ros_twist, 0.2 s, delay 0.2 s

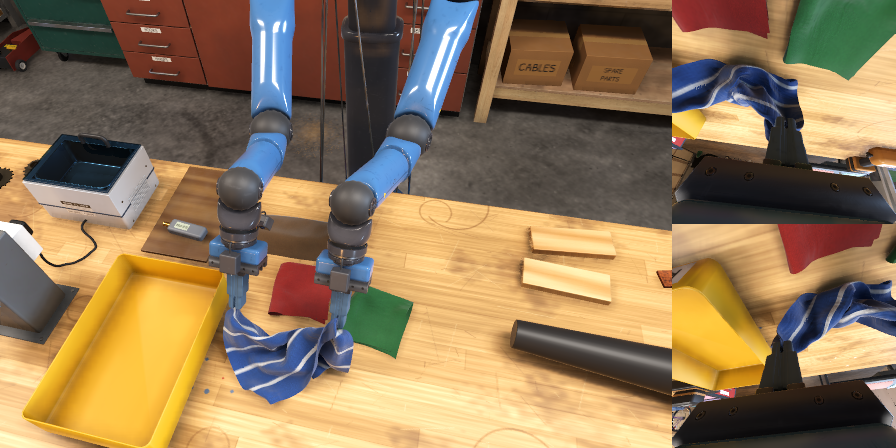R 768 -157 1009, 50 -6 -87, 10 99 -1, 2. L 781 39 1009, 54 -5 -84, 9 100 0, 2. Camera 1181 131 1799, -61 -13 -78, -16 99 -4

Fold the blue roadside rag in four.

right_twist: {linear: {x: 0.001, y: 0.000, z: 0.022}, angular: {x: 0.00, y: 0.00, z: 0.00}}
right_gripper: {position: 0.000}
left_twist: {linear: {x: -0.003, y: 0.002, z: 0.022}, angular: {x: 0.00, y: 0.00, z: 0.00}}
left_gripper: {position: 0.000}
